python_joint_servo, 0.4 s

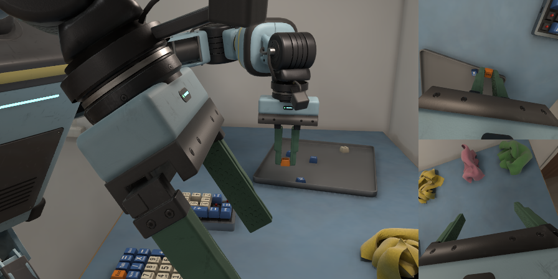R joints -24 146 61 79 -71 55 18, 690 -207 209, 52 22 -83, 39 -92 1, 110. L joints 141 65 -105 107 -81 91 -28, 487 366 71, 0 0 -100, -93 -37 0, 17. Torso joints 341. Base. Camera 805 -443 363, -50 82 -28, 85 52 1
right.servo_j([-0.416, 2.541, 1.069, 1.387, -1.247, 0.968, 0.311])
right.gripper.move(0.110)
left.servo_j([2.469, 1.141, -1.834, 1.864, -1.421, 1.581, -0.489])
left.gripper.move(0.017)
torso.move(0.341)
base.move(0.000, 0.000, 0.000)

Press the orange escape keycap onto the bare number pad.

right.servo_j([-0.418, 2.541, 1.068, 1.388, -1.248, 0.965, 0.312])
left.servo_j([2.427, 1.041, -1.776, 2.035, -1.406, 1.554, -1.063])
left.gripper.move(0.012)
torso.move(0.342)
